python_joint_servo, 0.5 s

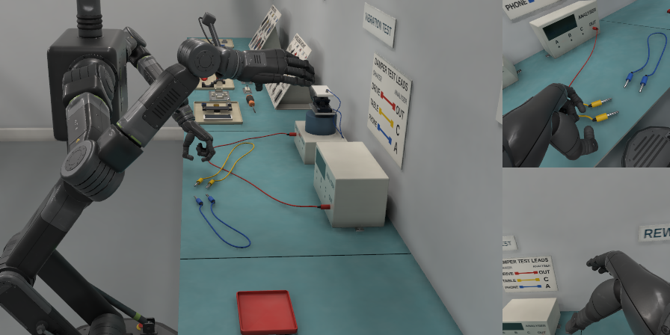R joints 18 72 23 112 -93 59 -134, 452 -378 484, 49 63 -61, 87 -29 39, 96, tips 15 -12 123, 21 106 124, 4 106 125, -13 107 122, -28 104 102. L joints 25 83 -68 133 35 -23 58, 273 213 59, -12 -36 -93, -94 34 -1, 14, tips 17 -26 107, 18 -67 108, 6 -43 74, -10 -40 66, -21 -39 59. Torso joints 343. Base. Camera 245 -1728 823, 10 92 -37, 100 -10 2
right.servo_j([0.320, 1.259, 0.407, 1.962, -1.630, 1.031, -2.334])
right.gripper.move(0.096)
right.move_thumb(0.015, -0.012, 0.123)
right.move_index(0.021, 0.106, 0.124)
right.move_middle(0.004, 0.106, 0.125)
right.move_ring(-0.013, 0.107, 0.122)
right.move_little(-0.028, 0.104, 0.102)
left.servo_j([0.429, 1.452, -1.181, 2.315, 0.613, -0.408, 1.012])
left.gripper.move(0.014)
left.move_thumb(0.017, -0.026, 0.107)
left.move_index(0.018, -0.067, 0.108)
left.move_middle(0.006, -0.043, 0.074)
left.move_ring(-0.010, -0.040, 0.066)
left.move_little(-0.021, -0.039, 0.059)
torso.move(0.343)
base.move(0.000, 0.000, 0.000)

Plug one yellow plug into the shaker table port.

left.servo_j([0.446, 1.432, -1.209, 2.333, 0.680, -0.415, 0.890])
left.move_ring(-0.010, -0.040, 0.065)
